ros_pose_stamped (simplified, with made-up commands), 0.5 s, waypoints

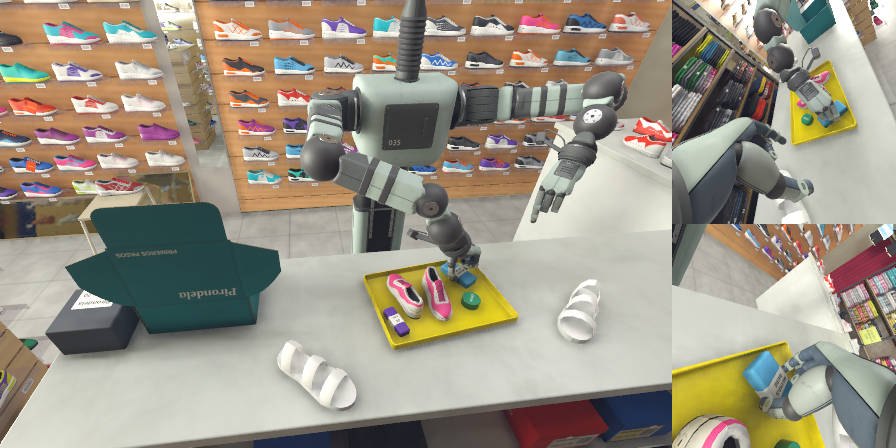R 425 76 21, 11 8 -99, -52 85 1, 24, tips 13 13 104, 13 62 105, 5 37 60, -8 34 54. L 418 226 185, -1 0 -100, -64 77 1, 38, tips 13 -5 104, 13 -75 105, 5 -36 62, -8 -34 56. Base. Camera 955 -282 586, -80 8 -59, 10 99 -1
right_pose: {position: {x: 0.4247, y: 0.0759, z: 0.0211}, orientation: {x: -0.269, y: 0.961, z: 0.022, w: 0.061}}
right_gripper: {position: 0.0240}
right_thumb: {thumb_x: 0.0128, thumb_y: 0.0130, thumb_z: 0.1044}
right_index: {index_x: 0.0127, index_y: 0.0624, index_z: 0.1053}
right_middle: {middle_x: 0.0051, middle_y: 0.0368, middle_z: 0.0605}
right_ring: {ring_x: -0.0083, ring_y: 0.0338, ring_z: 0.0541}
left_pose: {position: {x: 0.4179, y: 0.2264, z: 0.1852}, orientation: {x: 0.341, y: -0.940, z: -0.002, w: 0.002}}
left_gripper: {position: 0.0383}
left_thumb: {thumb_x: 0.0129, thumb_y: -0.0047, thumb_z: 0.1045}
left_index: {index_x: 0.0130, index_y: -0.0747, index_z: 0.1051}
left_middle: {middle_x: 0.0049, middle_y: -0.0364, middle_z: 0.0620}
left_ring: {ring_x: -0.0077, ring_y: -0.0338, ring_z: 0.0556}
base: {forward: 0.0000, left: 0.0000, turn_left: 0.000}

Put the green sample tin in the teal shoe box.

right_pose: {position: {x: 0.4250, y: 0.0754, z: 0.0735}, orientation: {x: -0.269, y: 0.961, z: 0.022, w: 0.061}}
right_gripper: {position: 0.0073}
right_thumb: {thumb_x: 0.0128, thumb_y: 0.0250, thumb_z: 0.1024}
right_index: {index_x: 0.0137, index_y: 0.0504, index_z: 0.1033}
right_middle: {middle_x: 0.0051, middle_y: 0.0368, middle_z: 0.0558}
right_ring: {ring_x: -0.0083, ring_y: 0.0338, ring_z: 0.0501}
left_pose: {position: {x: 0.4270, y: 0.2092, z: 0.1768}, orientation: {x: 0.353, y: -0.936, z: -0.002, w: 0.003}}
left_gripper: {position: 0.0392}
left_thumb: {thumb_x: 0.0129, thumb_y: -0.0043, thumb_z: 0.1044}
left_index: {index_x: 0.0130, index_y: -0.0749, index_z: 0.1051}
left_middle: {middle_x: 0.0049, middle_y: -0.0364, middle_z: 0.0626}
left_ring: {ring_x: -0.0087, ring_y: -0.0338, ring_z: 0.0556}
